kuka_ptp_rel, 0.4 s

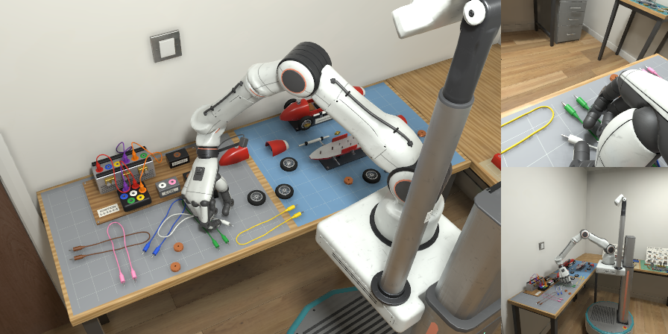R joints -25 54 87 -118 -81 93, 437 319 15, -34 -18 -93, -47 88 0, 9, tips 25 45 155, 25 89 156, 9 62 105, -14 57 94, -31 56 84. Torso joints 579. Base. Camera -434 764 1269, 58 -36 -73, -54 -84 -1

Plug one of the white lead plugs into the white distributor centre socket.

PTP_REL {A1 0.06, A2 1.35, A3 0.20, A4 -0.11, A5 1.58, A6 -1.57}
GRIP(9.6)
